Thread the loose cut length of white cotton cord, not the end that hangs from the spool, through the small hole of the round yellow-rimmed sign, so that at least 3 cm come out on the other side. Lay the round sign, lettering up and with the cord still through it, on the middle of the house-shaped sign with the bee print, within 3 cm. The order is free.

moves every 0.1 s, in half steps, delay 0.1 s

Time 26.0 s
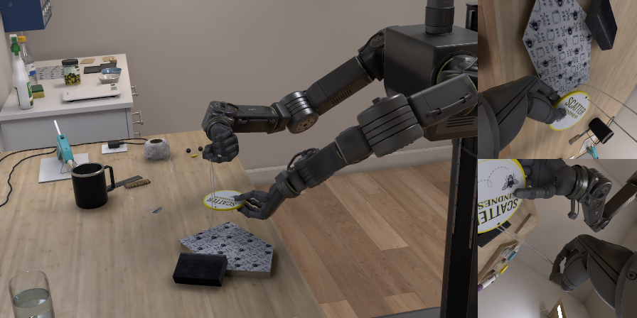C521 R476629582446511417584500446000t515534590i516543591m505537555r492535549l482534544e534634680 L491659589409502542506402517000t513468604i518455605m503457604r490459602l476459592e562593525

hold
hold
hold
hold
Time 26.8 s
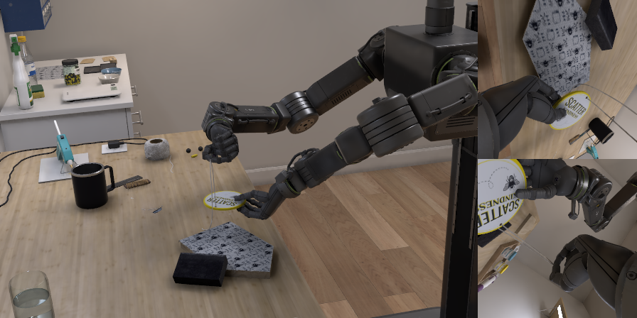C521 R476629582446511417584500446000t515534590i516543591m505537555r492535549l482534544e533634679 L491659589409502542506402517000t513468604i518455605m503457604r489458602l476459592e562593525

hold
Lt498485494r500501500
R501498502
hold
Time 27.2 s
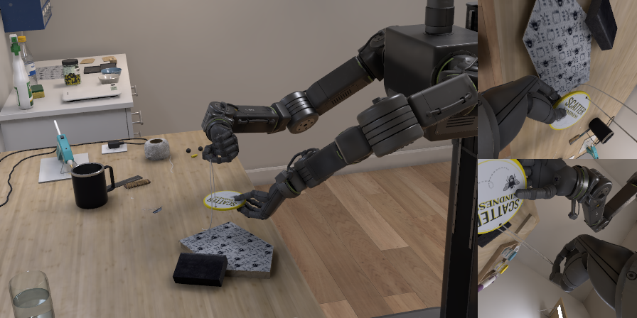C521 R476629582446511417584500446000t515534590i516543591m505537555r492535549l482534544e533634679 L491659589409502542506402517000t513468604i518455605m503457604r489458602l476459592e562593525

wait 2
R501500502
R501502502
R503506501
R503508501
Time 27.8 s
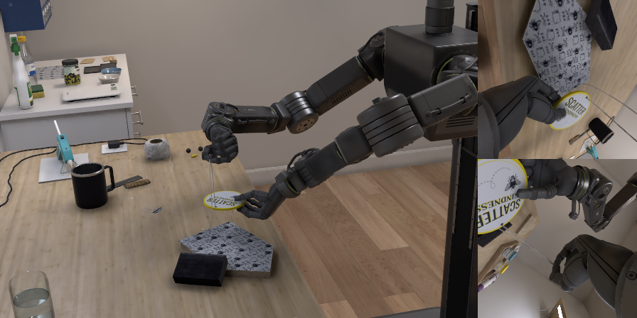C521 R476629582446511417584500446000t515534590i516543591m505537555r492535549l482534544e534634679 L491659589409502542506402517000t513468604i518455605m503457604r489458603l476459592e562593525

R503510501
R504510502
R504512502
hold
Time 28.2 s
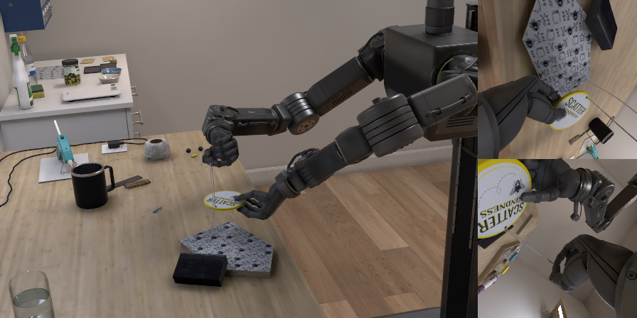C521 R476631582446511417584500446000t515534590i516543591m505537555r492535549l482534544e534635679 L491659589409502542506402517000t513468604i518455605m503457604r489458603l476459592e562593525

R501504502
hold
hold
hold
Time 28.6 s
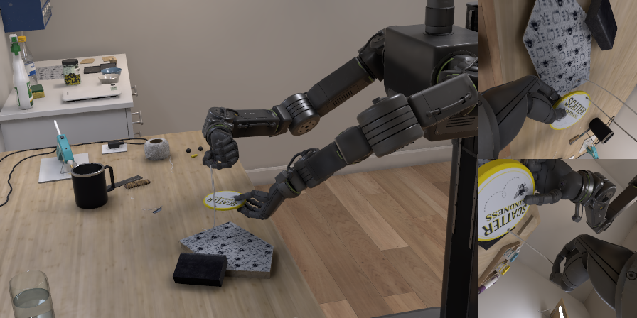C521 R476632582446511417584500446000t515534590i516543591m505537555r492535549l482534544e534635679 L491659589409502542506402517000t513468604i518455605m503457604r489458603l476459592e562593525

R503500501
R503504501
R503512501502500499500 Lt499485494i499507498r500502499
R503522501506498498500 L502498499
R504530495509498496500 L502500496
